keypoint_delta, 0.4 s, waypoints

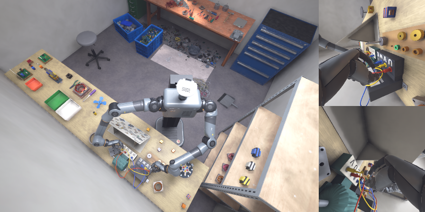R -315 1382 223, 53 58 -62, 73 6 68, 5, tips 23 32 124, 25 68 124, 6 40 64, -13 38 60. L -21 1388 52, -68 59 -44, 53 -2 -85, 5, tips 24 -32 124, 25 -68 124, 6 -40 65, -13 -38 60. Base. Camera 1517, 2 90 43, 100 -2 0

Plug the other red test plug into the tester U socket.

R468379515505501503498500497t500500500i500500500m500500500r500500500 L524377483501500496496500504t500501500i500499500m500500501 B500500500
